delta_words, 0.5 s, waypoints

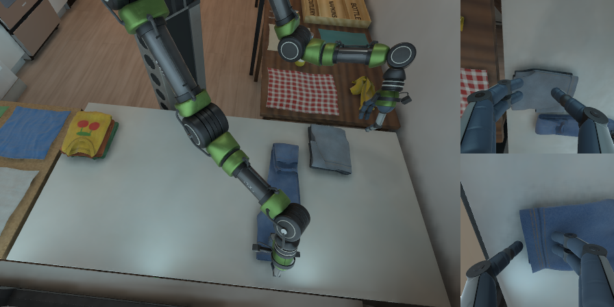R 172 804 67, 1 100 6, 9 -6 99, 45, tips 0 -32 145, 12 31 147, -12 31 147. L 538 666 513, -1 100 -9, -9 -9 -99, 44, tips 0 31 145, 12 -30 146, -12 -30 146. Base. Camera 838, 3 88 48, 100 -3 0

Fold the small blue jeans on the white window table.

R down 16 tipnear 1 open 1t500501500i500499500m500499500 L near 1 close 1t500500500i500500500m500500500 B500500500
